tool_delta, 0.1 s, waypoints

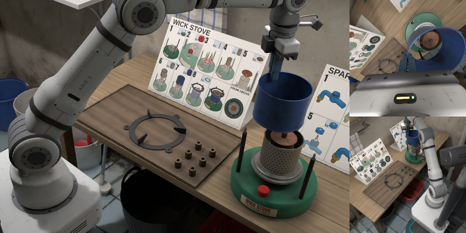R 287 550 941, 0 100 1, 25 1 -97, 2. Base. Camera 884, 2 60 80, 100 -4 0

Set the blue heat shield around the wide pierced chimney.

R512536530498499500498 B500500500
